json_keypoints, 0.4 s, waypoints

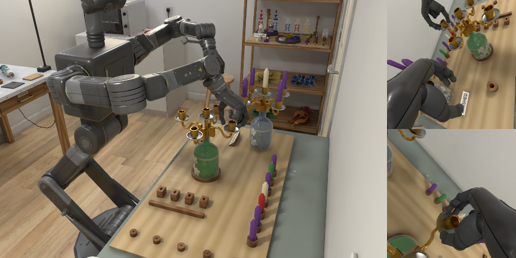R 547 -18 1023, -7 -2 -100, 97 22 -7, 40, tips 16 20 124, 24 75 126, 6 75 125, -10 40 65, -22 39 58. L 378 257 1056, 0 0 -100, -64 77 0, 45, tips 15 -16 124, 24 -76 125, 6 -77 125, -10 -40 66, -22 -39 59. Base. Camera 805 -1046 1571, -32 82 -48, 93 36 -2
{"right": {"points": [555.2, -15.5, 1142.7, 517.5, -24.8, 1025.3, 576.2, -11.2, 1020.9], "thumb": [15.7, 19.6, 123.9], "index": [23.5, 75.0, 125.7], "middle": [6.1, 75.2, 125.2], "ring": [-9.8, 40.1, 65.0], "little": [-21.7, 39.2, 58.2]}, "left": {"points": [378.2, 256.9, 1176.3, 357.6, 282.2, 1056.4, 399.1, 232.2, 1056.3], "thumb": [15.1, -16.4, 124.2], "index": [24.2, -76.1, 124.9], "middle": [5.9, -76.7, 125.1], "ring": [-10.0, -40.4, 66.0], "little": [-21.7, -38.7, 59.2]}, "base": [0.0, 0.0, 0.000]}

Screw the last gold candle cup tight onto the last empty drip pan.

{"right": {"points": [553.3, -15.8, 1142.9, 531.4, -44.0, 1024.4, 562.6, 7.6, 1021.8], "thumb": [15.5, 19.3, 123.9], "index": [23.5, 74.4, 125.8], "middle": [6.1, 74.8, 125.2], "ring": [-9.8, 40.1, 65.3], "little": [-21.5, 39.5, 59.3]}, "left": {"points": [378.0, 257.4, 1176.3, 357.3, 282.7, 1056.3, 398.9, 232.7, 1056.3], "thumb": [15.3, -16.4, 124.3], "index": [24.2, -75.9, 124.8], "middle": [5.8, -76.9, 125.1], "ring": [-10.0, -40.2, 65.4], "little": [-21.0, -38.6, 58.8]}}
